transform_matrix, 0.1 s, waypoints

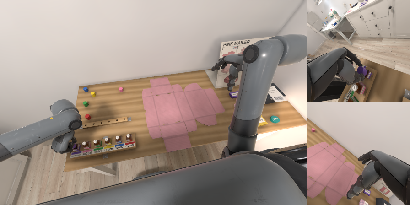R 436 -382 321, 0 0 -100, 100 0 0, 96, tips 17 -13 122, 29 106 123, 6 107 125, -18 107 121. L 369 333 94, 9 -1 -100, 80 -59 8, 11, tips 16 -27 124, 25 -64 125, 6 -45 64, -14 -43 56. Base. Camera 119 -15 712, 54 -12 -83, -21 -98 0
right matrix: 0.000 1.000 0.000 0.436 1.000 0.000 0.000 -0.382 0.000 0.000 -1.000 0.321; gripper: 0.096; thumb: 0.017 -0.013 0.122; index: 0.029 0.106 0.123; middle: 0.006 0.107 0.125; ring: -0.018 0.107 0.121
left matrix: 0.588 0.804 0.089 0.369 0.807 -0.590 -0.010 0.333 0.044 0.077 -0.996 0.094; gripper: 0.011; thumb: 0.016 -0.027 0.124; index: 0.025 -0.064 0.125; middle: 0.006 -0.045 0.064; ring: -0.014 -0.043 0.056
base: 0.000 0.000 0.000

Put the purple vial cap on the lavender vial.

right matrix: 0.000 1.000 0.000 0.436 1.000 0.000 0.000 -0.382 0.000 0.000 -1.000 0.320
left matrix: 0.537 0.839 0.089 0.370 0.843 -0.538 -0.005 0.332 0.044 0.078 -0.996 0.095; gripper: 0.010; thumb: 0.016 -0.027 0.123; index: 0.025 -0.065 0.125; middle: 0.006 -0.044 0.064; ring: -0.013 -0.042 0.057
